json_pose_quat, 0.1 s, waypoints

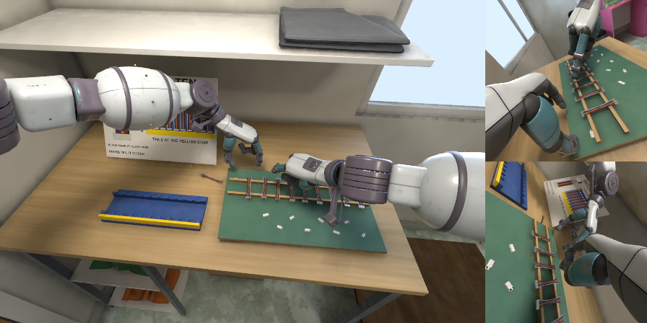R 642 -168 97, 40 -14 -90, 65 74 17, 0, tips 45 96 117, 41 136 150, 7 49 80. L 745 -6 72, -13 -7 -99, -2 100 -6, 39, tips 23 -19 152, 23 -104 156, 9 -54 89. Base. Head 0 46. Camera 203 0 630, 70 0 -72, 0 -100 0
{"right": {"position": [0.642, -0.168, 0.097], "rotation": [0.219, 0.359, 0.907, 0.007], "gripper": 0.000, "thumb": [0.045, 0.096, 0.117], "index": [0.041, 0.136, 0.150], "middle": [0.007, 0.049, 0.080]}, "left": {"position": [0.745, -0.006, 0.072], "rotation": [0.068, 0.010, -0.997, 0.032], "gripper": 0.039, "thumb": [0.023, -0.019, 0.152], "index": [0.023, -0.104, 0.156], "middle": [0.009, -0.054, 0.089]}, "base": [0.000, 0.000, 0.000], "head": [-0.001, 0.798]}

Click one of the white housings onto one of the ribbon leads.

{"right": {"rotation": [0.218, 0.359, 0.908, 0.008]}, "left": {"position": [0.746, -0.006, 0.071], "rotation": [0.070, 0.012, -0.997, 0.034], "gripper": 0.084, "thumb": [0.022, 0.014, 0.152], "index": [0.022, -0.129, 0.153], "middle": [0.009, -0.054, 0.093]}, "head": [0.003, 0.800]}
